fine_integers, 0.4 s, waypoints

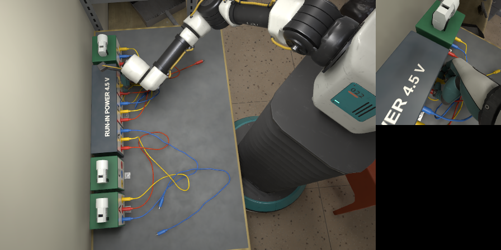R 293 -631 37, 45 4 -89, -64 -69 -35, 4, tips 17 34 105, 18 61 108, 7 45 63, -10 43 56, -22 42 51. Base. Camera 491 -141 1094, -22 -18 -96, -65 76 0
29289,-63135,3716,-26384,11155,-5976,428,1677,3360,10536,1813,6096,10798,675,4480,6289,-1004,4316,5561,-2205,4200,5107,0,0,0

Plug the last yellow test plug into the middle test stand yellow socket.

27958,-61966,3856,-26386,11151,-5982,426,1680,3282,10550,1826,6065,10747,675,4380,6789,-1004,4216,5761,-2205,4200,5307,55,-35,10
